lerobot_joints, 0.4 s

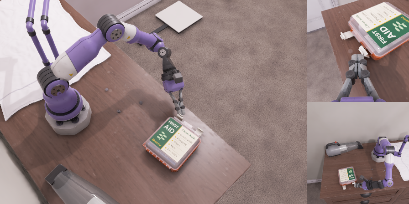R joints -22 57 82 68 31 -120, 381 -78 41, 11 -81 -58, -99 -14 0, 0. Camera 192 -551 861, 11 54 -84, 98 -20 0
{"j1.pos": -21.7, "j2.pos": 57.5, "j3.pos": 82.5, "j4.pos": 68.4, "j5.pos": 31.3, "j6.pos": -119.6, "grip.pos": 0}

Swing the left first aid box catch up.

{"j1.pos": -20.8, "j2.pos": 54.1, "j3.pos": 87.4, "j4.pos": 67.3, "j5.pos": 30.1, "j6.pos": -118.2, "grip.pos": 0}
